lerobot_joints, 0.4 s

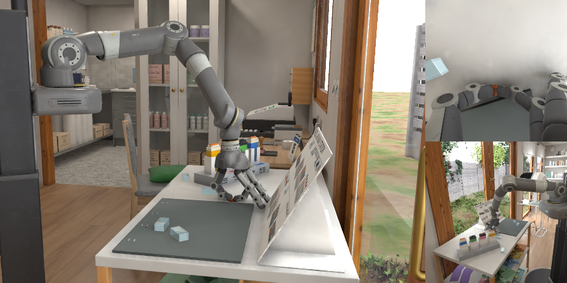R joints -10 76 -47 99 69 49 -40, 552 -258 5, 5 -7 -100, 58 -81 9, 5, tips 0 -18 157, 30 113 167, 0 11 159, -30 113 167. Torso joints 892. Base. Camera -69 -1455 438, 41 90 -17, 91 -41 1
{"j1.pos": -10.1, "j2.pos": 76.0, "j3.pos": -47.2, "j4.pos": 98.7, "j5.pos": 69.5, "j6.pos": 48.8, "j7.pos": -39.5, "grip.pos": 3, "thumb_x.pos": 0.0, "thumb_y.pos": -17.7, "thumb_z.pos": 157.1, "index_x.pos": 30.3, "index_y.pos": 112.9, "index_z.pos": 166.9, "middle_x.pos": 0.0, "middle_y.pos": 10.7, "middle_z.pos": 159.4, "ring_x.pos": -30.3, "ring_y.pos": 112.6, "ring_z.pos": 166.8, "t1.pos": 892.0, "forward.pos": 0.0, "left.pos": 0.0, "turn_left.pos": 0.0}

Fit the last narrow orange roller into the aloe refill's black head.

{"j1.pos": -10.4, "j2.pos": 75.0, "j3.pos": -47.6, "j4.pos": 99.3, "j5.pos": 68.6, "j6.pos": 49.1, "j7.pos": -39.4, "grip.pos": 0, "thumb_x.pos": 0.0, "thumb_y.pos": -15.4, "thumb_z.pos": 156.4, "index_x.pos": 30.3, "index_y.pos": 108.9, "index_z.pos": 169.2, "middle_x.pos": 0.0, "middle_y.pos": 5.7, "middle_z.pos": 157.6, "ring_x.pos": -30.3, "ring_y.pos": 102.7, "ring_z.pos": 172.9, "t1.pos": 892.0, "forward.pos": 0.0, "left.pos": 0.0, "turn_left.pos": 0.0}
